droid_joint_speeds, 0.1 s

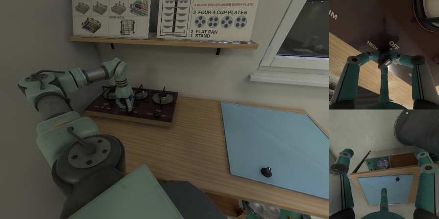R joints 123 64 -89 120 -115 139 97, 346 -319 303, 0 0 -100, 0 100 0, 142, tips 0 -82 147, 71 41 147, -71 41 147. L joints 79 103 -82 97 -121 106 -19, 264 640 102, 0 0 -100, 93 36 0, 31, tips 0 25 145, 19 -10 145, -21 -11 145. Torso joints 373. Base. Head 50 40. Camera 77 67 557, 49 59 -65, 77 -64 0

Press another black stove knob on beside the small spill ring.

[0.00, 0.00, 0.00, 0.00, 0.00, 0.00, 0.00, 0.00, 0.000, 0.000, 0.000, 0.000, 0.000, 0.000, 0.000, 0.000, 0.000, -0.01, -0.01, -0.04, 0.01, 0.02, -0.06, 0.05, 0.89, 0.000, 0.000, 0.000, 0.000, 0.000, 0.000, 0.000, 0.000, 0.000, 0.000, 0.000, 0.000, 0.00, 0.00, 0.00]
